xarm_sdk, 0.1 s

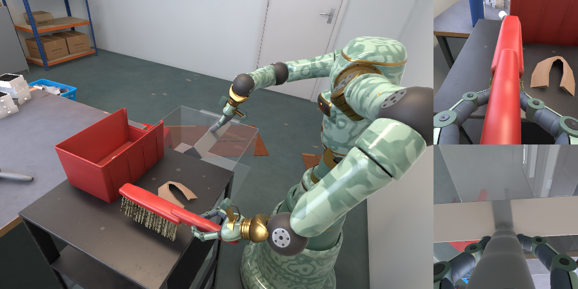R 404 132 265, 36 0 -93, 0 100 0, 15, tips 0 -14 94, 0 12 95. L 263 554 306, 92 1 -40, 1 -100 0, 15, tips 0 12 94, 0 -13 95. Camera 126 835 720, 31 -75 -58, -90 -42 8
right.set_servo_cartesian([403.6, 132.0, 265.2, 179.8, 20.8, 180.0])
right.set_gripper_position(153)
right.move_thumb(0.0, -14.4, 93.9)
right.move_index(0.0, 11.5, 95.1)
left.set_servo_cartesian([262.6, 554.0, 306.1, 179.9, -66.3, 0.6])
left.set_gripper_position(153)
left.move_thumb(0.0, 12.4, 93.6)
left.move_index(0.0, -13.4, 95.2)

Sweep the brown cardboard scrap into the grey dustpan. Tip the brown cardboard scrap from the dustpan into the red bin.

right.set_servo_cartesian([403.8, 132.3, 288.2, 179.8, 21.1, 180.0])
right.set_gripper_position(3)
right.move_thumb(0.0, 17.7, 67.2)
right.move_index(0.0, -28.6, 45.1)
left.set_servo_cartesian([262.7, 554.0, 306.2, 179.9, -66.7, 0.6])
left.set_gripper_position(3)
left.move_thumb(0.0, -17.6, 70.6)
left.move_index(0.0, 27.5, 40.3)
